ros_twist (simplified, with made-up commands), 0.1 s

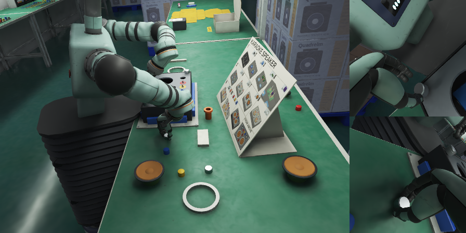R 245 -317 15, 0 -1 -100, -34 94 -1, 20, tips 13 20 105, 18 53 106, 3 53 106. L 209 -177 123, -5 -4 -100, 95 -31 -4, 34, tips 12 -16 104, 18 -62 105, 4 -63 106. Base. Camera 94 -1105 612, 20 82 -54, 95 -29 -9

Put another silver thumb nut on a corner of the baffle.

right_twist: {linear: {x: 0.000, y: 0.000, z: 0.000}, angular: {x: 0.00, y: 0.00, z: 0.00}}
right_gripper: {position: 0.004}
right_thumb: {thumb_x: 0.009, thumb_y: 0.057, thumb_z: -0.021}
right_index: {index_x: 0.000, index_y: -0.033, index_z: -0.012}
right_middle: {middle_x: 0.000, middle_y: -0.012, middle_z: -0.011}
left_twist: {linear: {x: 0.000, y: 0.000, z: 0.000}, angular: {x: 0.00, y: 0.00, z: 0.00}}
left_gripper: {position: 0.034}
left_thumb: {thumb_x: 0.000, thumb_y: 0.000, thumb_z: 0.000}
left_index: {index_x: 0.000, index_y: 0.000, index_z: 0.000}
left_middle: {middle_x: 0.000, middle_y: 0.000, middle_z: 0.000}
cmd_vel: {linear: {x: 0.000, y: 0.000}, angular: {z: 0.00}}
